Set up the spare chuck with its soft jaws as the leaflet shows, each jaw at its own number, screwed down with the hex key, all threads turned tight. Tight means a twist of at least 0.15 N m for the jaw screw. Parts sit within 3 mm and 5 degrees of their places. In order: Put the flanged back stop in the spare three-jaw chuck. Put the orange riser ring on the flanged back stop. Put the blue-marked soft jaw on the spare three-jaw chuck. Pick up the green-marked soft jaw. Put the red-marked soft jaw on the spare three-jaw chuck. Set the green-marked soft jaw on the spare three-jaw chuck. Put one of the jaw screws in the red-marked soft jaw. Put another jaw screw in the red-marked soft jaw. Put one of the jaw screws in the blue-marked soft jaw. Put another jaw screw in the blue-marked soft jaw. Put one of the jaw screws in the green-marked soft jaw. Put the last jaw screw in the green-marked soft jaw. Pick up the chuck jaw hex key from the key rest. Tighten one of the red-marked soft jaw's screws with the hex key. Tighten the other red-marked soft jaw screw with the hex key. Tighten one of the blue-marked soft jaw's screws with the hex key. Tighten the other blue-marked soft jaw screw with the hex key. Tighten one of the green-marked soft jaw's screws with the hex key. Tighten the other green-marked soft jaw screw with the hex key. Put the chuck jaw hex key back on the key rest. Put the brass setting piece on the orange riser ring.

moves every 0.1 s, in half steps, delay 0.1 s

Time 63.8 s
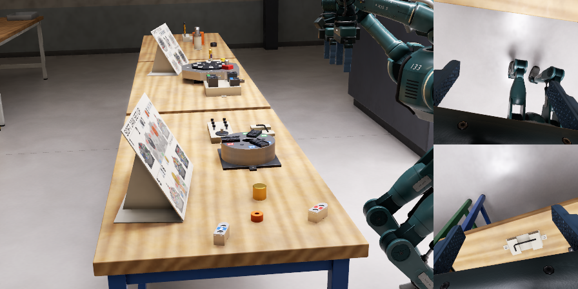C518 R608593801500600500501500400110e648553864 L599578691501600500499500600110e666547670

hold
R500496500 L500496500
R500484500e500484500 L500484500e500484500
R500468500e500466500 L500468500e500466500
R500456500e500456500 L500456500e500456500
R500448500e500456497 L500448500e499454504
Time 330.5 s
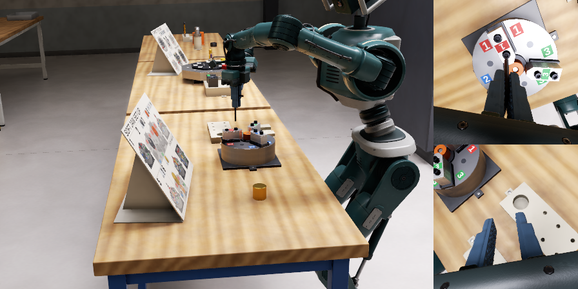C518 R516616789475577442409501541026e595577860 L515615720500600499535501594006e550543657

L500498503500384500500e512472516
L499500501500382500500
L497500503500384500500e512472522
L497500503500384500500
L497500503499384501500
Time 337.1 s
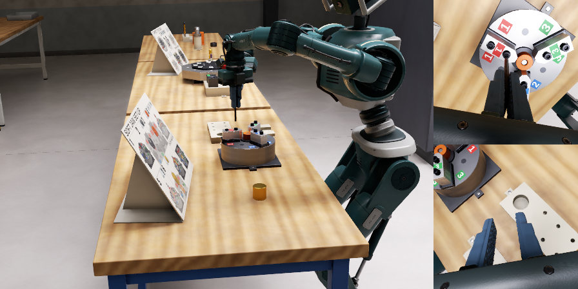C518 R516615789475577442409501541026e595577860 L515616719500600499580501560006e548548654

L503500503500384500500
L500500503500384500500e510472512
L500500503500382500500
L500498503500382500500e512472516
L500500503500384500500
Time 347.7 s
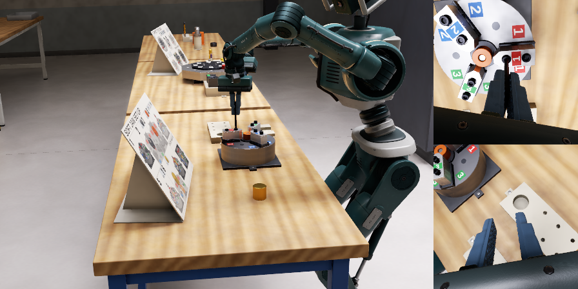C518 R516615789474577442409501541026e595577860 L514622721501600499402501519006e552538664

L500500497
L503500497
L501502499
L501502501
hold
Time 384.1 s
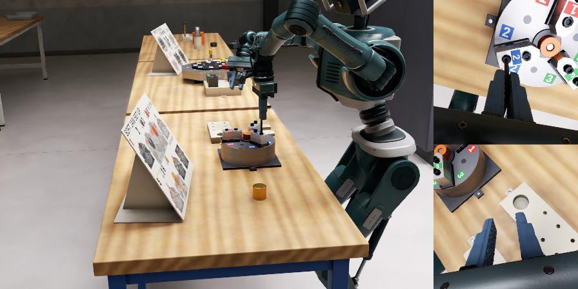C518 R516615789475577442409501541026e595577860 L536623706501600499510501599006e558536643

L499500499500606500500
L497500497500606500500e491528483
L497500497500606500500
L496500499501606501500e494524486
L496500499501606501500
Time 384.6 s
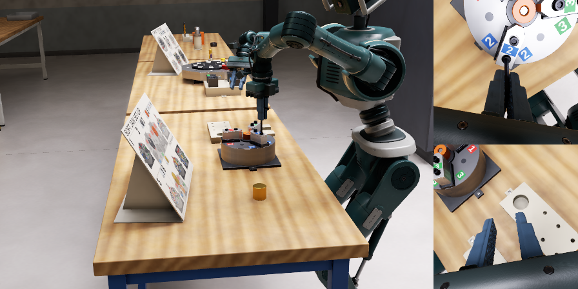C518 R516616789474577442409501541026e595577860 L536623705500600498585501553006e556543638

L496500502500608500500e492524490
L496500502500608500500
L496500502500606500500e493520493
L497500503503606500500
L496500504503606500500e495518493
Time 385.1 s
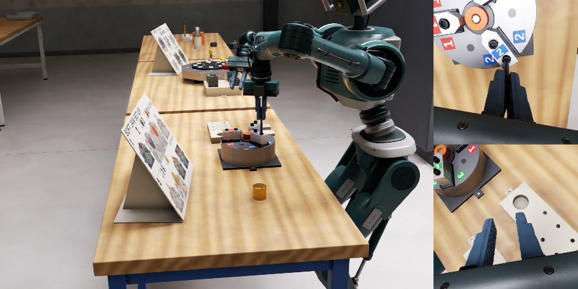C518 R516615789474577442409501541026e595577860 L535623705500600498590499457006e554550636

L496500504501606499500
L497500506500602500500
L499500504501576501500e497512497
L500500503501546501500
L500500503501532501500
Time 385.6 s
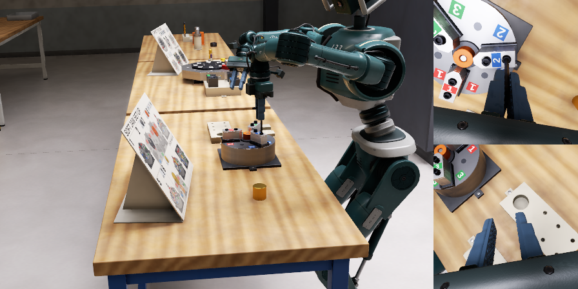C518 R516615789474577442409501541026e595577860 L534623706500600498524498403006e552554636

L500500503503530500500
L500500503503530500500
L500500503500530500500
L500500503500532500500
L500500503503530500500e500500500
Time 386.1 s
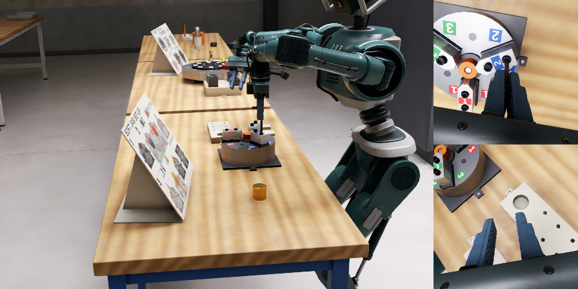C518 R516615789474577442409501541026e595577860 L534623706500600498499498400006e552556636

L499500501503522500500
L499500501500516500500
L499500501500512500500
L500500500500496500500
hold
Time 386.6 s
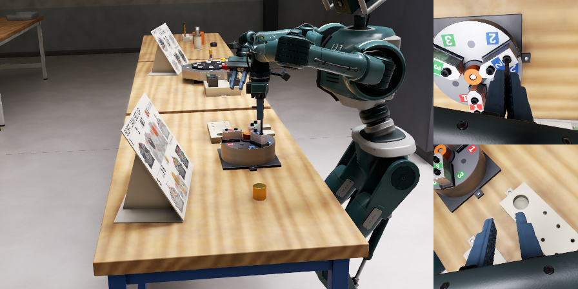C518 R516615789474577442409501541026e595577860 L534623706501600499485499401006e552555635

hold
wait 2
L500494500
L500486500500492500500
L500478503500456500500
L499472504500416500500e507472504
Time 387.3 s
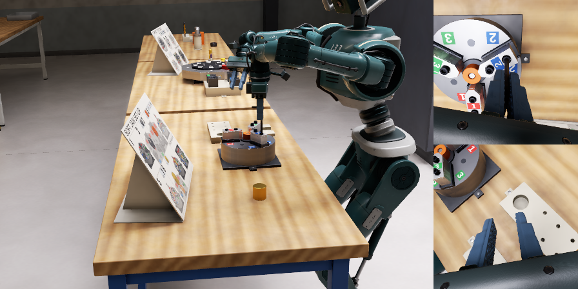C518 R516615789475577442409501541026e595577860 L534620707500600499501499400006e552554635

L499478501500396500500e510466507
L499482501500394500500e510468507
L499484504500394500500e508472510
L497486506500394500500e506472514
L497492506500392500500e506472514
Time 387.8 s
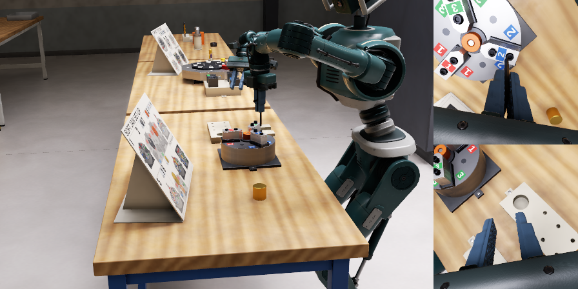C518 R516615789474577442409501541026e595577860 L534615708500600499584500446006e555545638

L497496506500392500500e506474514
L497498506500394500500
L496498504500394500500e508474518
L497500506500394500500
L497500506500394500500e509470522
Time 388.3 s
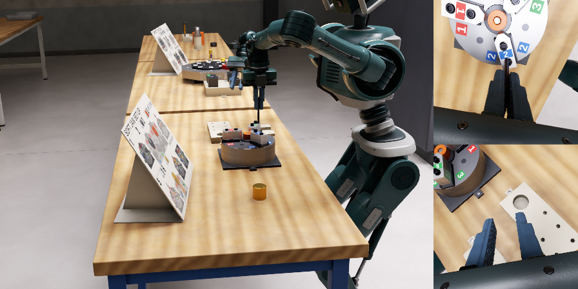C518 R516616789475577442409501541026e595577860 L533615709500600499594501534006e557538642

L496500507500392500500
L496500507500394500500e511470524
L496500507500394500500e514468526
L496498507500394500500e514470526
L499500507500394500500e514472529
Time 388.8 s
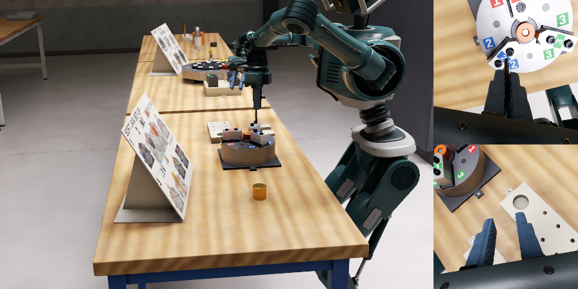C518 R516616789475577442409501541026e595577860 L532615711500600499521501598006e560530649

L497500506500394500500
L496500507500392500500
L496500507500392500500e508484521
L496500507499394501500e503492514
L497500506499402501500e502494513
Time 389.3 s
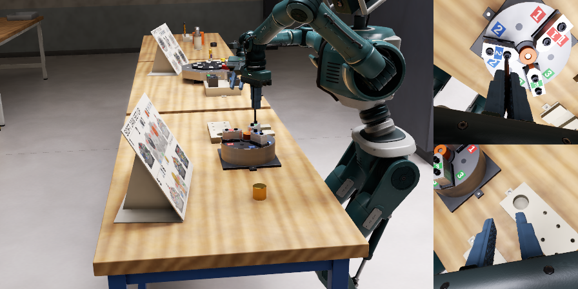C518 R516615789474577442409501541026e595577860 L531615713501600499428501570006e562525656

L499500504500438500500
hold
hold
hold
hold
L501518501501500501500
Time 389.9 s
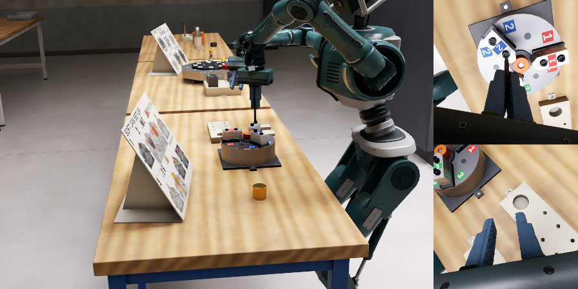C518 R516615789475577442409501541026e595577860 L531615714501600499408501539006e563524657

L503536500
L501530499
L500514500
L500508500
L500508500
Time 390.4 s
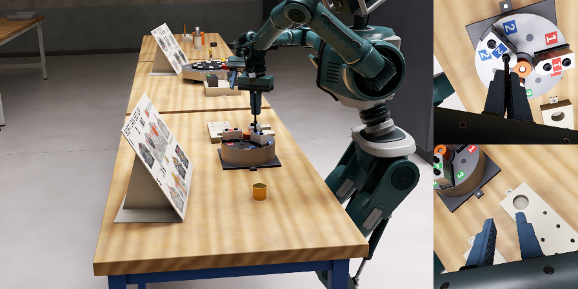C518 R516615789474577442409501541026e595577860 L531621714500600499408501539006e560526658

hold
hold
hold
L501500499500548500500
L504500498500596500500e486526471
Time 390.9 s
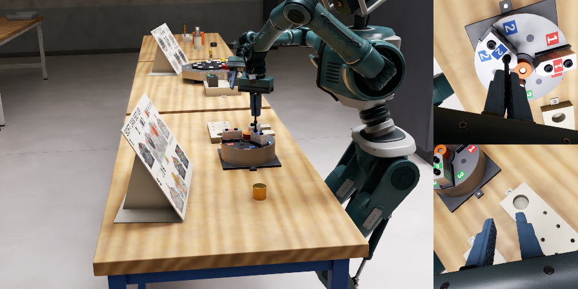C518 R516615790474577442409501541026e595577860 L531622714500600499414501552006e559528657

L503500497500614500500
L503500497501614499500e483532468
L500500497501614499500
L500500497501614499500e486532474
L500500497500616500500
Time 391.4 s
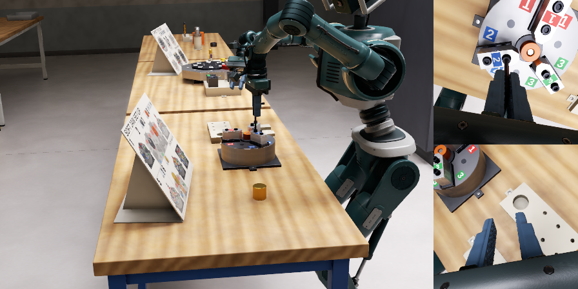C518 R516615789474577442409501541026e595577860 L532622713500600499494501600006e555537649

L500500497500614500500e489530479
L497500497501614499500
L497500497501614499500e491528483
L497500500503616500500
L497500500501616501500e491528489
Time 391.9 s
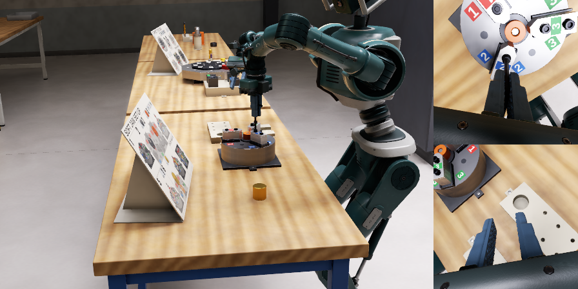C518 R516615789475577442409501541026e595577860 L531622712501600499586500552006e552545644

L496500502500614500500
L496500502500614500500e493522493
L496500502501616499500
L497500503503614500500e494522495
L497500503501614501500
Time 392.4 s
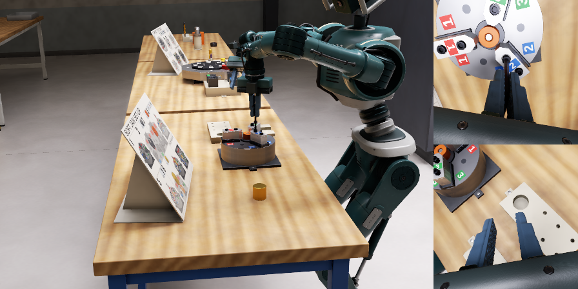C518 R516616789474577442409501541026e595577860 L530622712501600499580498439006e550552642

L497500506501616501500e494518500
L497500506500616500500
L500500506500614500500
L500500506503614500500e496516499
L500500506501614499500
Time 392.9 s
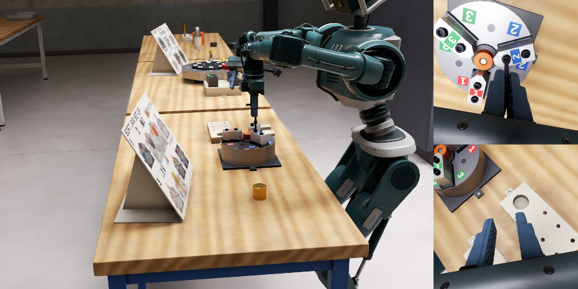C518 R516615789475577442409501541026e595577860 L530622713500600498494498400006e548557642

L502498504501614499500
L502498504501608501500e498512496
L503492503501568501500
L500488503
L499490501501504499500
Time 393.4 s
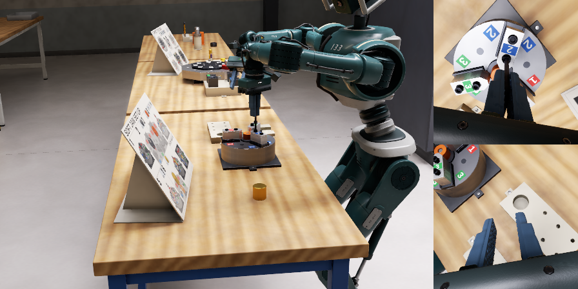C518 R516615789474577442409501541026e595577860 L530621714500600499422499438006e548559642

hold
hold
hold
L499494499500450500500
L498490496500400500500e506480500
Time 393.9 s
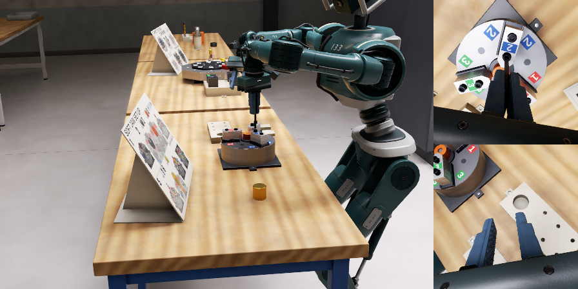C518 R516616789475577442409501541026e595577860 L530620714500600499424500435006e548559642

L498488496500384500500e507474501
L498488496499384501500e507474501
L500488497500382500500e509472502
L501488496499382499500e509472502
L501488496499384499500e509474502
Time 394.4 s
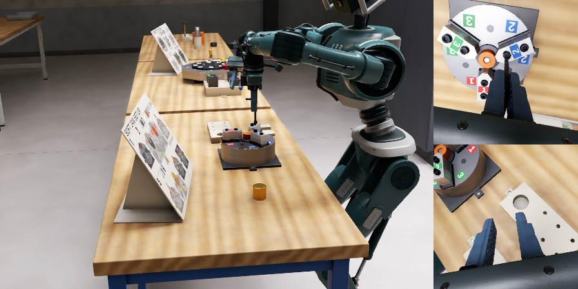C518 R516616789475577442409501541026e595577860 L530617713500600499524499403006e550551642

L503490497500384500500e511472499
L503494497500384500500e511472502
L504498496500384500500
L504500498500382500500e510474507
L506500500500382500500
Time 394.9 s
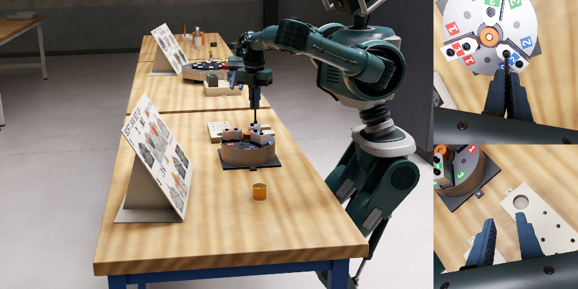C518 R516616789475577442409501541026e595577860 L531615712500600499599499488006e553544643

L504500501499384499500e512470511
L504500501500384500500
L503498503500382500500e513468515
L503500503500384500500
L502500504500384500500e516464520
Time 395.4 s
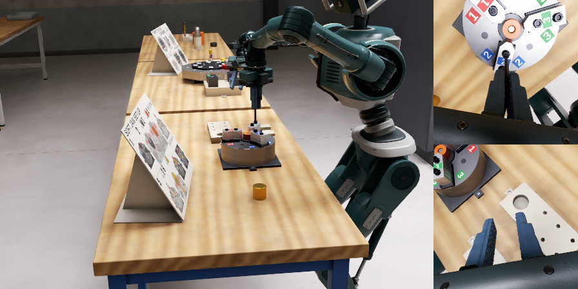C518 R516615789474577442409501541026e595577860 L531615712500600499555500583006e556536647

L503500503500384500500
L502500504500382500500e520464526
L500500503500382500500
L497498503500384500500e520464532
L497500503500384500500e514474526
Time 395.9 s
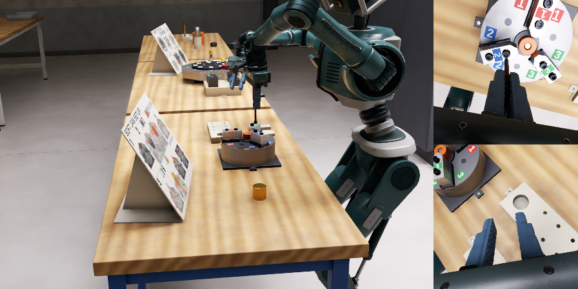C518 R516615789474577442409501541026e595577860 L532615713500600499450501587006e562526654

L497500503499384501500e506490514
L497500503499390501500e502498507
L497498503500432500500
hold
hold
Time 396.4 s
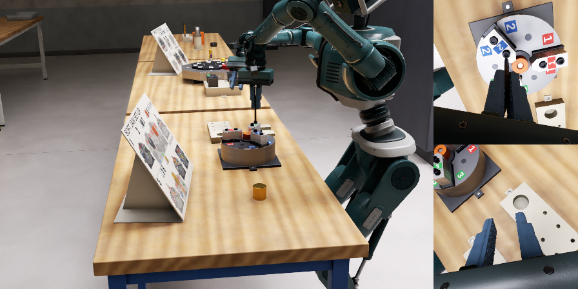C518 R516615789475577442409501541026e595577860 L531615714500600499405501530006e562525657

L499500499500500500500
hold
hold
L501520499
L501538499
L500532500
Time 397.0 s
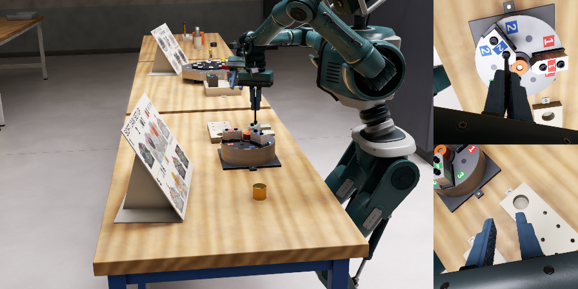C518 R516615789474577442409501541026e595577860 L531620714500600499404501530006e561526657

L501514501
L501506501
L500508500
hold
hold
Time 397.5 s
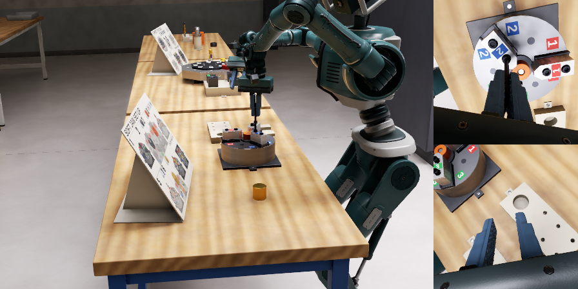C518 R516615789474577442409501541026e595577860 L531622714500600499405501530006e560527658

hold
L501500499500550500500e494510486
L504500498500598500500
L503500497500614500500e484532467
L503500497501616499500
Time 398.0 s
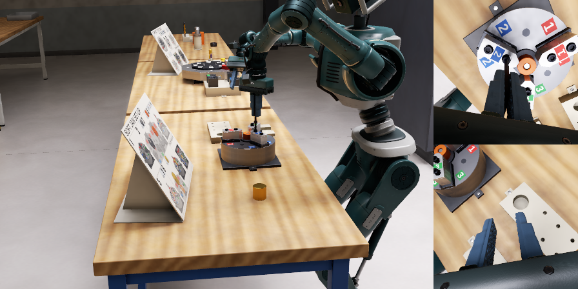C518 R516616789475577442409501541026e595577860 L532622713500600499446501584006e557532653

L501500496501618499500e484534470
L501500496501616499500
L500500497500616500500e486532479
L500500497500618500500
L497500497500618500500e489530482
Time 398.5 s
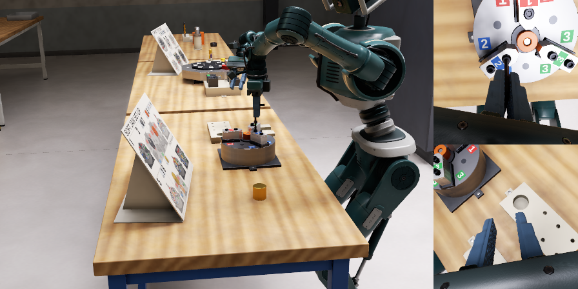C518 R516615789474577442409501541026e595577860 L532622712500600499541501591006e554541646

L497500497501616499500
L497500497501616499500e492526488
L496500499500618500500
L497500500500618500500e492524490
L496500502500618500500
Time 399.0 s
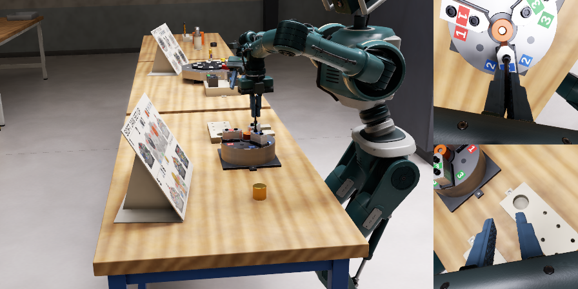C518 R516615789475577442409501541026e595577860 L531622712501600498600499504006e551548643

L496500502501616501500e494520495
L497500503503616500500
L497500503501618499500
L497500506500618500500e493522499
L499500504501618501500
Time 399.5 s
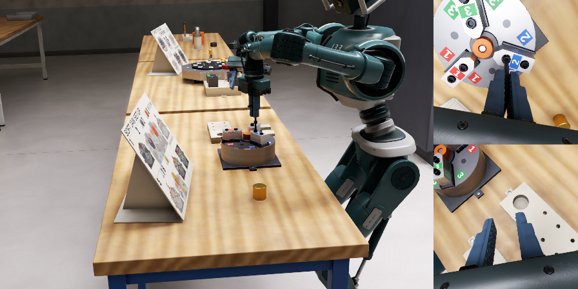C518 R516616789475577442409501541026e595577860 L530622712501600498548498412006e549555642

L499500504501616501500e496514502
L500500506501616499500
L500500506500618500500e496514502
L502500504500618500500
L502498504501608501500
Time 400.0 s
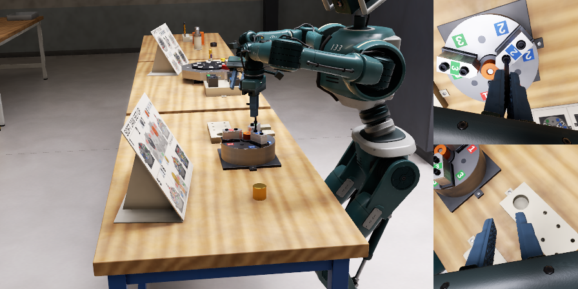C518 R516616789475577442409501541026e595577860 L530622713500600498443498418006e548559642

L501492501503568500500
L501488501
L500492503500504500500
L500498500
hold
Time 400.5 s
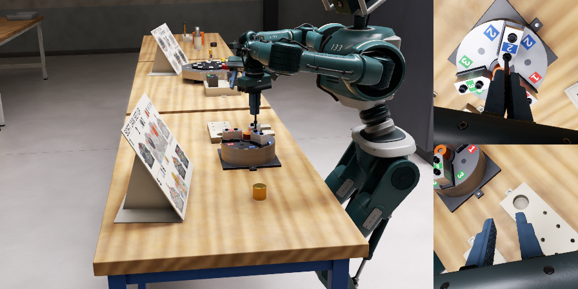C518 R516615789474577442409501541026e595577860 L530621714500600499421499439006e548561642

hold
L499494499500450500500e504480501
L497488497500400500500
L497486497500384500500
L498488496500384500500e507476501
L500488494500384500500e509470502
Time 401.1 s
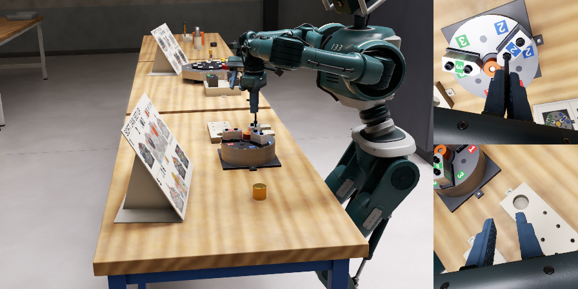C518 R516616789474577442409501541026e595577860 L530618713500600499478499402006e549555642

L501488496500382500500e509472502
L501490496499382499500e509474502
L503490497500384500500e509474505
L503492497500384500500e510474504
L503498497500384500500e510474504
